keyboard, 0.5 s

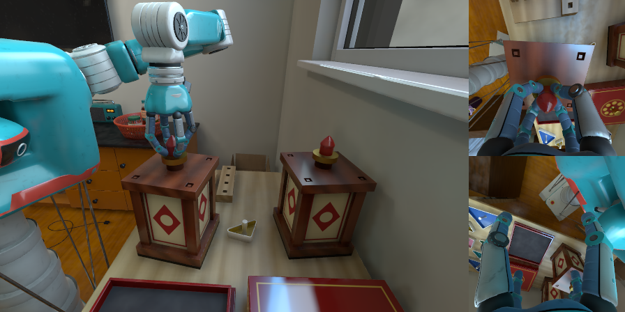R -349 85 198, 0 100 0, 43 0 90, 126, tips 0 -73 123, 72 0 123, 0 72 123, -72 0 123. L -120 183 414, -1 100 0, 82 1 58, 21, tips 0 17 124, 17 0 123, 0 -17 124, -17 0 124. Base. Camera 427, 1 43 90, 100 -2 0

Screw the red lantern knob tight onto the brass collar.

L> f2 e48 x17 thumb 0 -11 -7 index -15 0 -11 middle 0 15 -11 ring 14 0 -11
